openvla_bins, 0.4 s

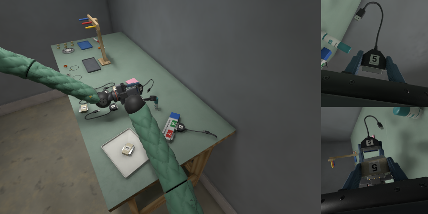R -135 -66 869, -15 -28 95, 32 89 32, 59. L -127 -107 952, 91 -33 26, -21 -89 -41, 53. Camera 748, 2 -71 -71

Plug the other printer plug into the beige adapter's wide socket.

128 125 126 130 125 132 115 131 135 113 116 133 115 100
